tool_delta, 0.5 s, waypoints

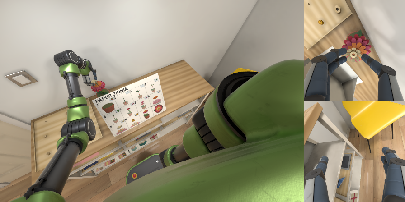R 441 860 367, 42 63 65, 62 33 -71, 126, tips 0 -75 146, 12 74 147, -12 74 147. L -388 587 519, 1 100 -2, 14 2 99, 35, tips 0 26 146, 12 -26 147, -12 -26 147. Base. Camera 1659, 0 85 53, 100 0 0

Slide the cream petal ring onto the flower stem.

R500500500 L494510501499500503497t500499500i500501500m500501500 B500500500
